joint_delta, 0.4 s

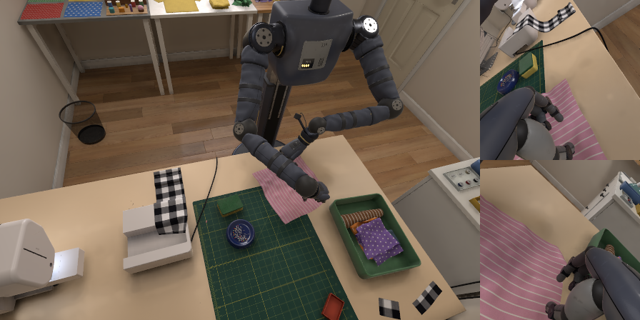R joints 42 20 -41 67 75 -82 -73, 544 -101 812, -2 0 -100, -14 99 0, 19, tips 15 23 125, 15 71 126, 6 43 74, -9 40 66, -21 39 60. L joints 60 12 -101 103 41 -47 26, 341 -132 808, 0 0 -100, -22 98 0, 20, tips 15 -22 124, 15 -72 126, 7 -44 74, -10 -40 66, -21 -39 59. Torso joints 729. Base. Camera 874 -573 1677, -54 23 -81, 28 96 8

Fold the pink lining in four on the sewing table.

R514460486406496516419499t500500500i500500500m500500500r500500500l500500500 L481491477461478536489501t500501500i500500500m500500500l499500500 B500500500
